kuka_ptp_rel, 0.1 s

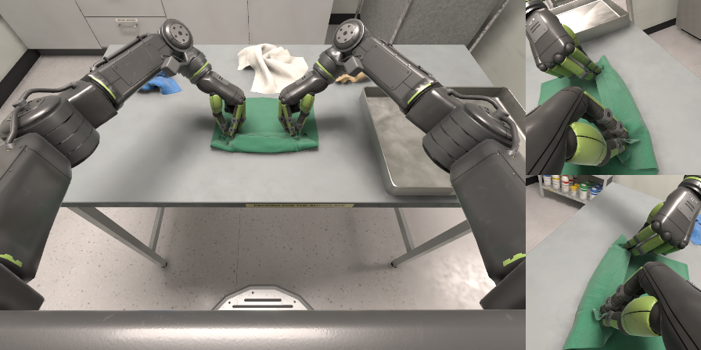R joints 70 19 -66 50 107 -89 -55, 517 -77 852, -37 1 -93, 1 100 1, 0, tips 14 40 126, 22 50 126, 7 51 127, -11 42 56, -22 42 51. L joints 73 19 -73 48 113 -88 -57, 518 80 849, -38 -1 -92, 0 100 -1, 0, tips 15 -38 125, 25 -48 125, 8 -49 127, -10 -43 56, -22 -42 51. Torso joints 372. Base. Head 0 58. Camera 93 0 1326, 53 0 -85, 0 -100 0

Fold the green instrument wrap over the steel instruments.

R: PTP_REL {A1 0.06, A2 -0.20, A3 -0.10, A4 -0.33, A5 -0.35, A6 0.21, A7 -0.30}
L: PTP_REL {A1 -0.02, A2 -0.20, A3 0.02, A4 -0.38, A5 -0.19, A6 0.20, A7 -0.42}
L: GRIP(0.2)
